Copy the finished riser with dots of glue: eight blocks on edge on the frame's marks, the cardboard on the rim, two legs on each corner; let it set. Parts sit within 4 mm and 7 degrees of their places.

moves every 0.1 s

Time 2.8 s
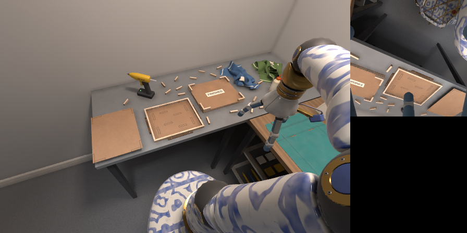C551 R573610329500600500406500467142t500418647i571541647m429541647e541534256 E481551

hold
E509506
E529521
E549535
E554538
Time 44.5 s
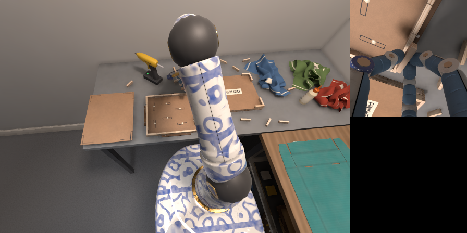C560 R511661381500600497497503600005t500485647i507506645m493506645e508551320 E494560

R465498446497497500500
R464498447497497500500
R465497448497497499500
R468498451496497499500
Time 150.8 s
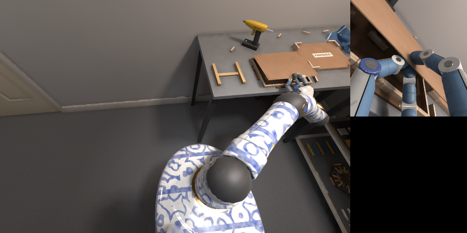C560 R655663402491500600591460509000t500495645i509505645m496504645e596615325 E494560

R499518500499501502500
R499512500497500500500
R500506500493500497500
R500501500489499496500
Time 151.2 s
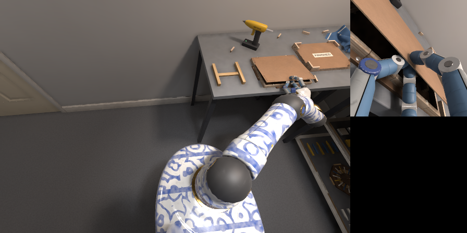C560 R655667402491507599591459511000t500495645i509505645m496504645e596617326 E494560

R500501500485499495500t500519487
R500499500485499495500
R500498500485499495500
R500498500485499495500
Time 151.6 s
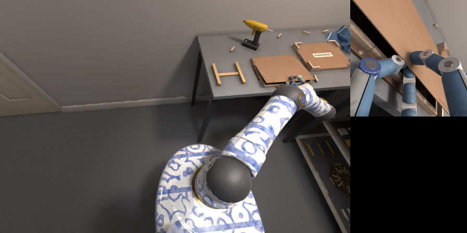C560 R655667402490529595587457522000t500495645i508505645m496504645e592610329 E494560

R500499500486500495500
R500499500488500496500
R500499500492500497500
hold
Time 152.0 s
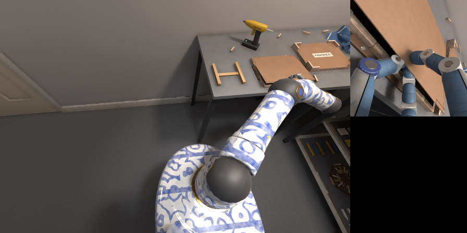C560 R655668402492542590585456528000t500494645i509505645m495503645e589605332 E494560

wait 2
Rt500513491i481489486m517490486
Rt500501498i494497496m503498496
Rt500492501i503502501m493504501
Rt500491502i505503502m492505502
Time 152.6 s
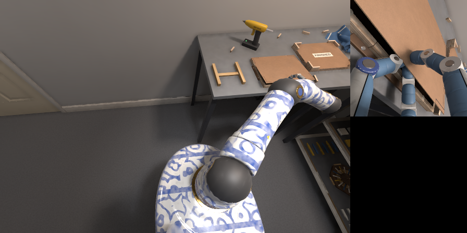C560 R655668402492542590585456528002t500491645i510505645m493503644e588605332 E494560

Ri505503502m493505502
Rm495503502
Rt500499500i501501500m498501500
hold
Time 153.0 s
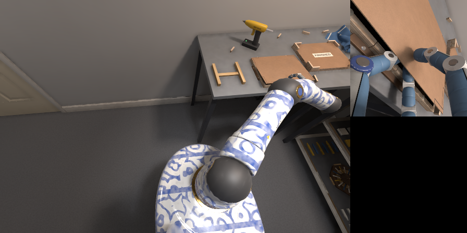C560 R655668402492543590585456528015t500484647i514508647m486508647e588605332 E494560

R501499497i499500500
R501499494e500502501
R501500492
R500501493
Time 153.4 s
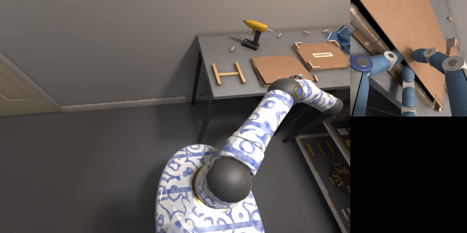C560 R656668400492543590585456528015t500484647i514508647m486508646e588605332 E494560

R501502493
R501503493
R500501492
R501497491
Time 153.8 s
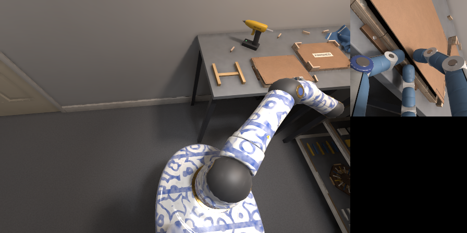C560 R656668396492542590585456528015t500485646i513508647m486508646e588605332 E494560

R501488496
R500481503
R498485511
R498495516
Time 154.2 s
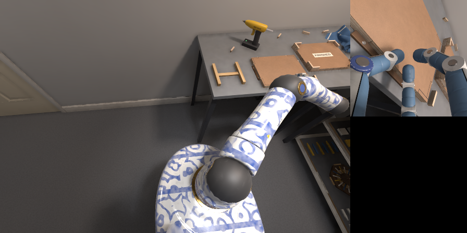C560 R656662399492543590585456528015t500485646i513508647m486508646e588601332 E494560

R498505513
R499511507
R500512502
R500512500
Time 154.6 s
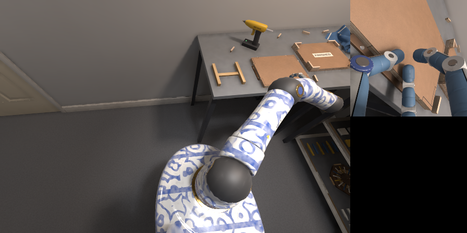C560 R655667401492543590585456528015t500485646i513508647m486508646e588604332 E494560

R500507500
R500501500
R501494497m499499501
R501486495
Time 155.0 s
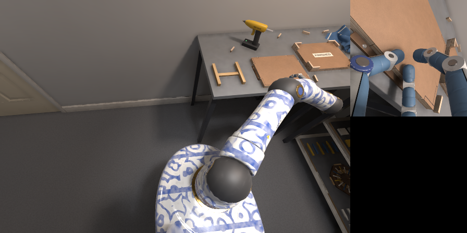C560 R655666400492543590585456528015t500485646i513508647m486508646e588605332 E494560

R500481494
R500483494
R500490497
R500496499
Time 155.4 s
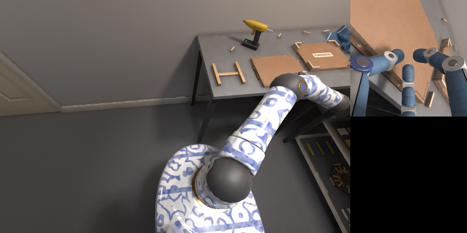C560 R655661399492543590585456528015t500485646i513508647m486508647e587600332 E494560

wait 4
R500500500
R501501499
hold
hold
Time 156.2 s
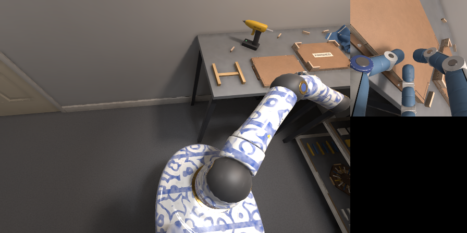C560 R656661399492543590585456528015t500485646i513508647m486508647e587600332 E494560

hold
R494496494t500494500i505503500m496503500e493496505
R488491488t500489500i510505500m491506500
R482486482t500484500i514508500m487508500
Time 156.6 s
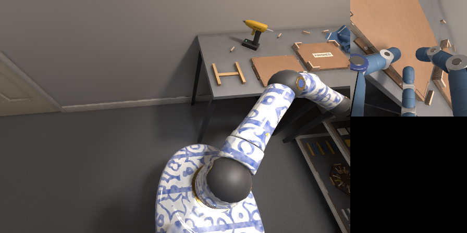C560 R653659395493542590585456528028t500477647i519511647m481511647e585598334 E494560

R479484477t500483500i516509500m484509500
R481486480t500482500i516510500m483510500
R486490486t500486500i513508500m487508500
R493495493
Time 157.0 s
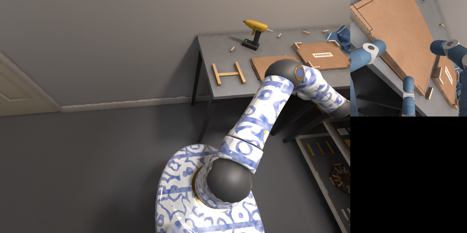C560 R646654388493542590585456528068t500457647i536521647m464521647e579589335 E494560

hold
Rm498501500
hold
hold
B500497500
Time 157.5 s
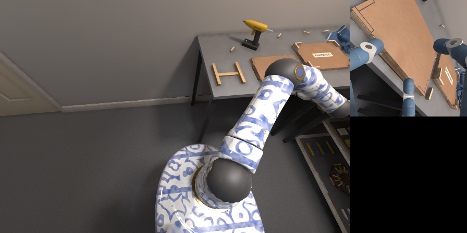C560 R645653388492542590585456528073t500455647i539522647m461523647e579588335 E494560

B501493500
B502488500
B503483500
B503477500
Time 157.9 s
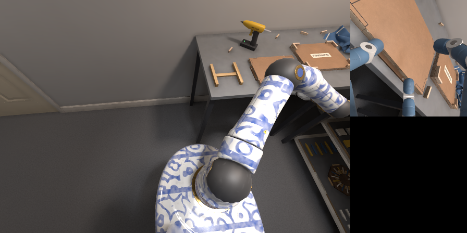C560 R645653388492542590585456528073t500455647i539522647m461523647e579588335 E494560

B504472500
B505468500
B506463500
B506459500
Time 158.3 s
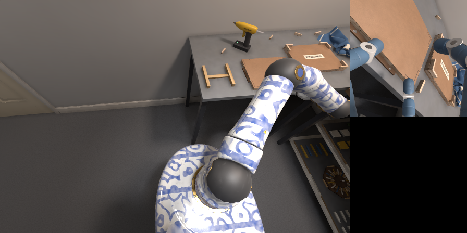C560 R645653388492542590585456528073t500455647i539522647m461523647e579588335 E494560

B507455500
B507452500
B508448500
B508445500
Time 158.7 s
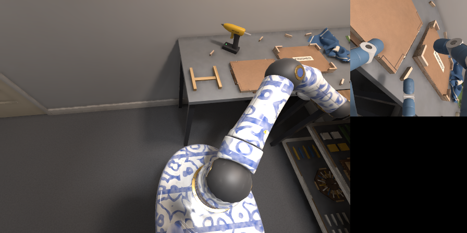C560 R645653388492542590585456528073t500455647i539523647m461523647e579588335 E494560

B509443500
B509441500
B509439500
B509437500
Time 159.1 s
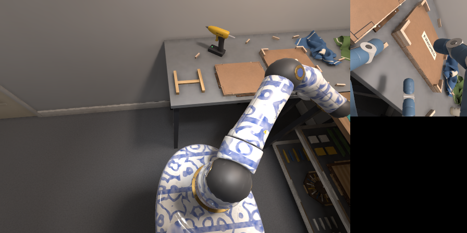C560 R645653388492543590585456528073t500455647i539523647m461523647e579588335 E494560

B510437500
B510436500
R500500500 B510436500
B509436500
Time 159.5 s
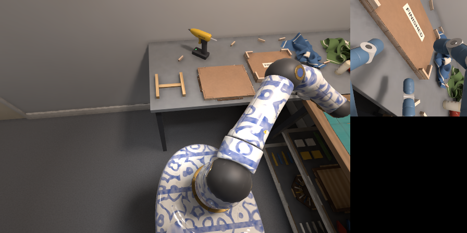C560 R645653388492542590585456528073t500455647i539523647m461523647e579588335 E494560

B509438500
B509439500
B509440500
B509442500
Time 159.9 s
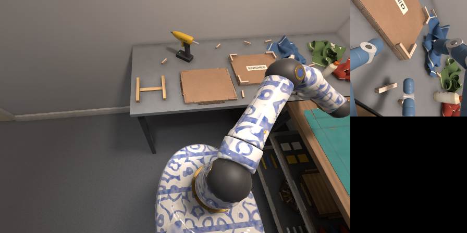C560 R645653388492543590585456528073t500455647i539523647m461523647e579588335 E494560

B509445500
B508448500
B507451500
B506455500
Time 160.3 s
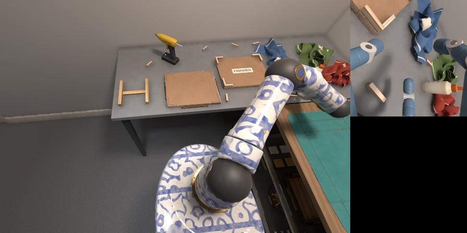C560 R645653388492542590585456528073t500455647i539523647m461523647e579588335 E494560

B506459500
B506463500
B505467500
B504472500
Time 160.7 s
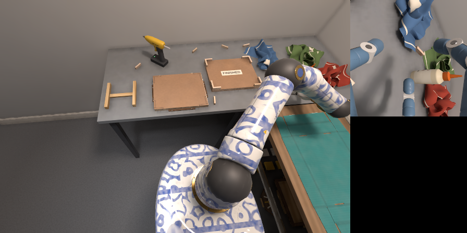C560 R645654388492543590585456528073t500455647i539523647m461523647e579588335 E494560

B503477500
B503482500
B502487500
B501492500
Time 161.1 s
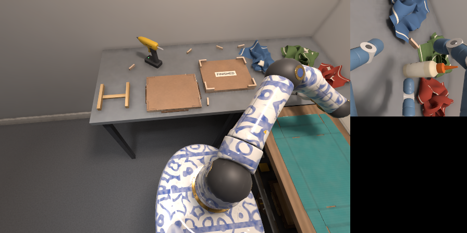C560 R645654388492542590585456528073t500455647i539523647m461523647e579588335 E494560

hold
hold
hold
hold
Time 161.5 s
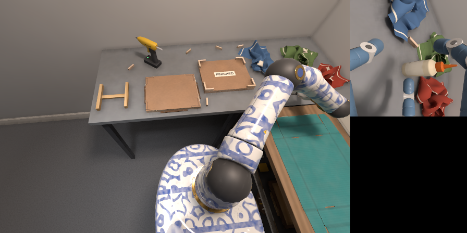C560 R645653388492542590585456528073t500455647i539523647m461523647e579588335 E494560

R506495500503505501500
R513490501507511502500
R522483502511518504500
R529479502514525506500
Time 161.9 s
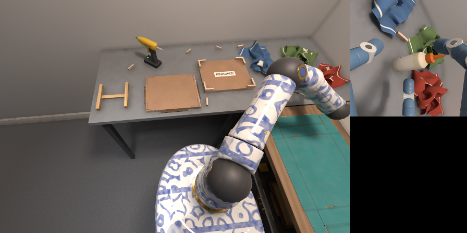C560 R651649388504534594590457512073t500455647i539523647m461523647e579586334 E494560

R531479498516531509500e491484499
R528482495516534512500e486482501
R519488492513534516500e480478501
R510493490511532520500e476474500
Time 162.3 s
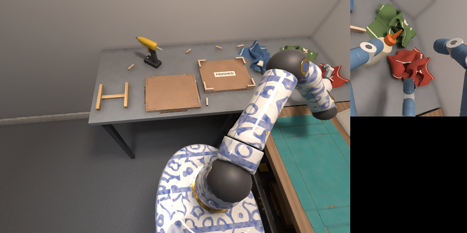C560 R663642387542519588589475463074t500455647i539523647m461523647e574578334 E494560

R497499490509529523500
R485505492506526525500
R474511496503520525500
R468515498502515523500
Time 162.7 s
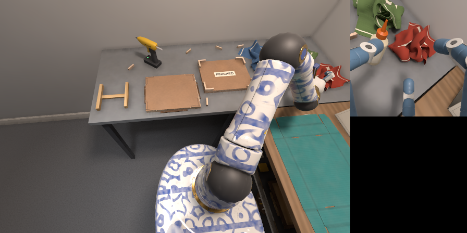C560 R659644383563531571573508432074t500455647i539523647m461523647e564566332 E494560

R472513500501510518500
R480509500500506513500e489489496
R490505501500503507500e494495499
hold
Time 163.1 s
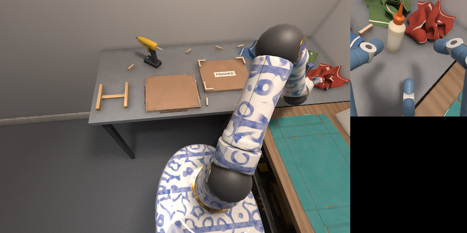C560 R650649383563542565562522425074t500455647i539523647m461523647e558561330 E494560

hold
hold
hold
R504499497501502501500
R512499491502508502500e505498496
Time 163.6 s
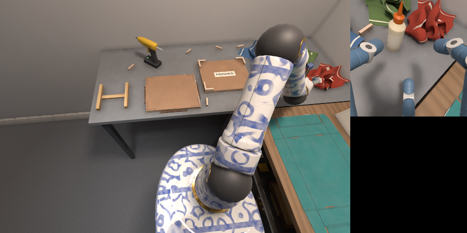C560 R651649382564543564561523424074t500455647i539523647m461523647e559561330 E494560

R522500482503515505500e510496492
R529502473505522510500e514495489
R532505465507529515500e518493485
R527510461509532521500e521491481
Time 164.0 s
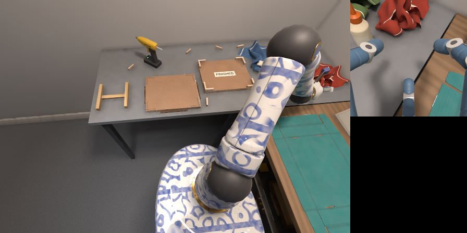C560 R662650372575548546532535412074t500455647i539523647m461523647e565559325 E494560

R518513463512533527500e522490477
R505514473517531532500e521490474
R493510489521526535500e519489473
R485500506525521536500e517489473
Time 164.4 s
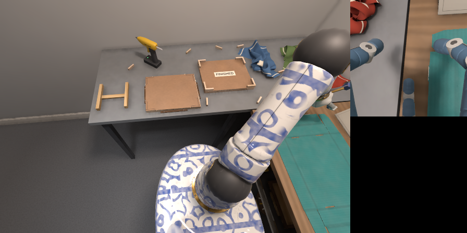C560 R665656360564571529474555421074t500455647i539523647m461523647e573554315 E494560

R481488520528516534500e515490473
R481475531530510529500e512491474
R485466533529505524500e509492477
R490464529525502518500e507494481
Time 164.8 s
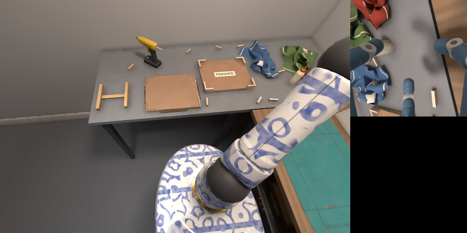C560 R657647371537578550436561453074t500455647i539523647m461523647e578550305 E494560

R494470522519500512500e506496486
R497481512511500506500
R499492505
hold
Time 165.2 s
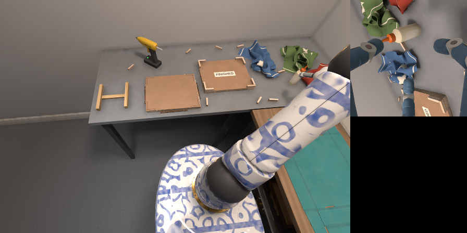C560 R655638378529571564429561464074t500455647i539523647m461523647e579549301 E494560

hold
hold
hold
R500501500501500500500
R500507500506500498500
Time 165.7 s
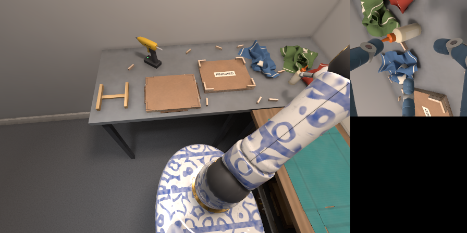C560 R655639378529571564429561465074t500455647i539523647m461523647e580549301 E494560

R499514499512499495500
R499518498515499494500
R499519498517500493500
R501521501518500491500
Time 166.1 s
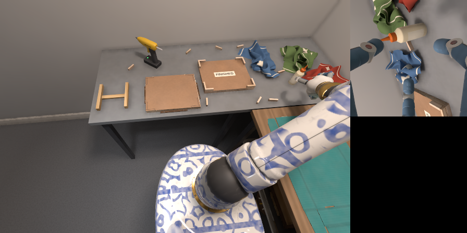C560 R654645379533555577434571477074t500455647i539523647m461523647e589553294 E494560

R504524504519501490500
R506526511518501491500
R508525521514501493500
R508520528508500496500
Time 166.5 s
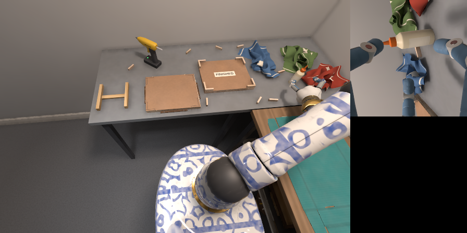C560 R656654384539531587443582496074t500455647i539523647m461523647e598567300 E494560

R507513526504500498500
R504507518
R502503509
hold
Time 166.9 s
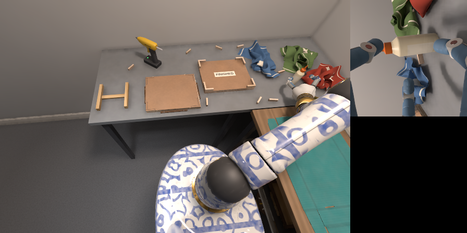C560 R658658391539527588444583499074t500455647i539523647m461523647e600574304 E494560

R500499500
hold
hold
R504504506
R508508512
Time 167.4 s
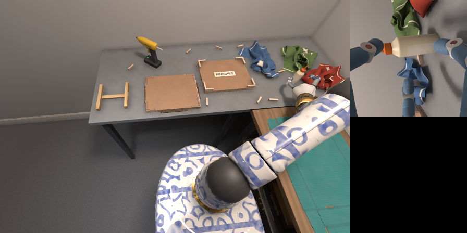C560 R659659392539527588444583499074t500455647i539523647m461523647e601575305 E494560

R510509516
R509508517
R508506517
R508505516
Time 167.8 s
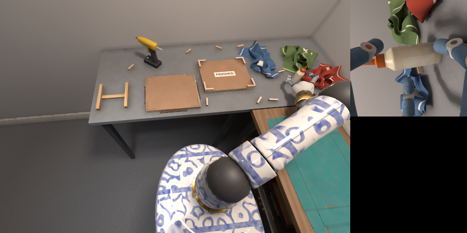C560 R663662399539527588444583499074t500455647i539523647m461523647e602582308 E494560

R508503515
R506502513t500503500i498498500m503498500
R503502508t500505500i496497500m504497500
R500503503t500505500i496497500m504497500
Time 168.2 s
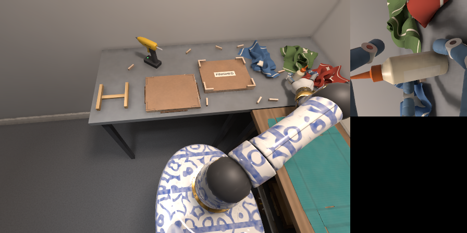C560 R666664405539527588444583499069t500457647i537521647m463521647e602586311 E494560

R499503500t500505500i496498500m504498500
R499503500t500504499i495498499m505497499
R499502500t500506499i492496498m509495498
Rt500501500i499501500m501500500
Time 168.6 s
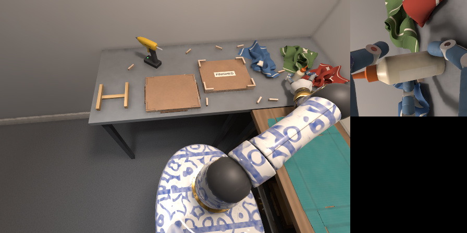C560 R665665405539527588444583499056t500463646i531518646m469518646e602587311 E494560

R500500500t500499501
Rt500501501i499500501m501500501
Rt500504500i497498500m504498500
Rt500505500i496498500
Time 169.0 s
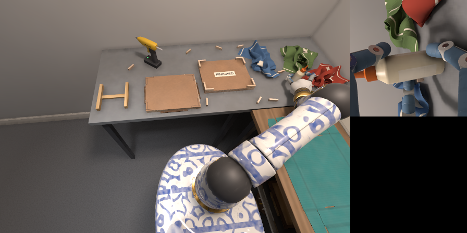C560 R665665405539527588444583499052t500466647i529517646m471517647e602587311 E494560

Rt500505500i496498500m504497500
Rt500505500i501500500m499500500
Rt500502499i498499499m503498499
Rt500504498i494497498m508496497
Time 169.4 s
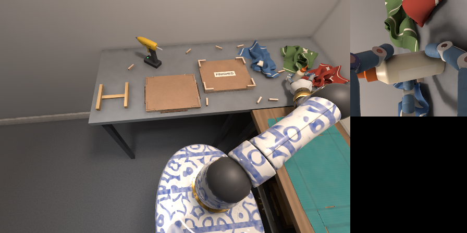C560 R665665405539527588444583499049t500469647i528516646m471517647e602587311 E494560

Ri493496498m510495497
Rt500504499
Ri494498499
Rt500504499i494499499m508495498
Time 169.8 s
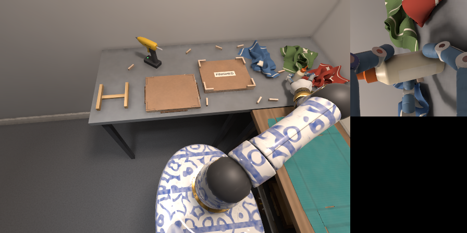C560 R665665405539527588444583499046t500470646i527514646m472517646e602587311 E494560

Ri494500499
Rm507495498
hold
hold
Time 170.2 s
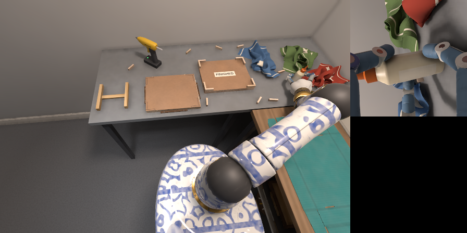C560 R665665405539527588444583499045t500470646i526514646m472516647e602587311 E494560

R499489501
R497478502499498498500
R490472505498495493500
R481474509497491488500i494500499
